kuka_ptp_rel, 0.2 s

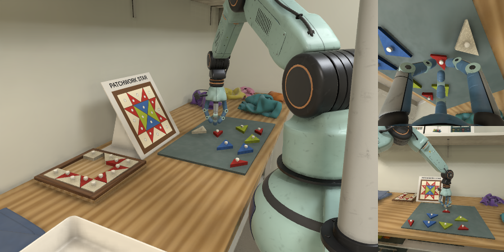R joints 50 49 80 6 48 15, 371 -458 75, -1 1 -100, 36 -93 -1, 22, tips 0 -19 146, 17 9 146, -16 10 147. Torso joints 308. Base. Camera -2 550 419, 42 -85 -33, -90 -45 1

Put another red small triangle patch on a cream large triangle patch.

PTP_REL {A1 1.02, A2 1.32, A3 -0.63, A4 0.37, A5 -0.72, A6 -0.22}
GRIP(22.5)
